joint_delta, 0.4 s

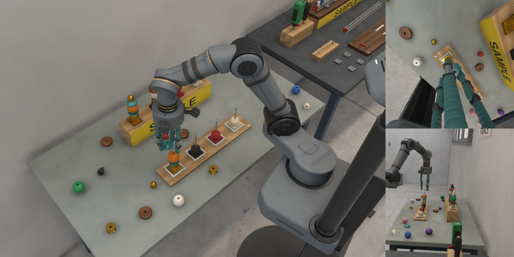R joints 20 -56 23 96 -20 71 -67, 503 168 1016, 1 0 -100, 99 -10 1, 49. Torso joints 767. Base. Camera -16 763 2027, 38 -53 -76, -82 -58 0

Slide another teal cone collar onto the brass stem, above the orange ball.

R517469475551509474483496 B500500500
